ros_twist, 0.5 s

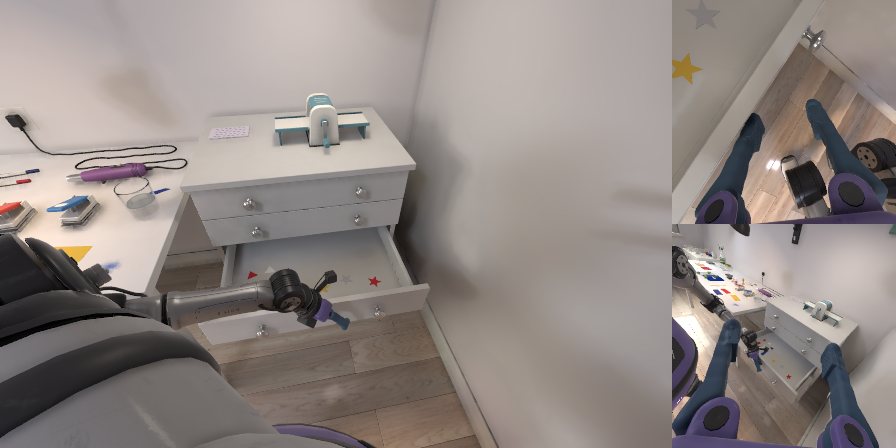R 437 -107 1114, 5 99 -15, 100 -6 -4, 100. L 398 257 571, 40 -30 -87, 3 -94 34, 54. Camera 108 47 1243, 60 42 -68, 57 -82 0

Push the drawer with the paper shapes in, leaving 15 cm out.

right_twist: {linear: {x: 0.000, y: 0.000, z: 0.000}, angular: {x: 0.00, y: 0.00, z: 0.00}}
right_gripper: {position: 0.100}
left_twist: {linear: {x: 0.097, y: 0.098, z: 0.000}, angular: {x: 0.00, y: 0.00, z: 0.00}}
left_gripper: {position: 0.054}
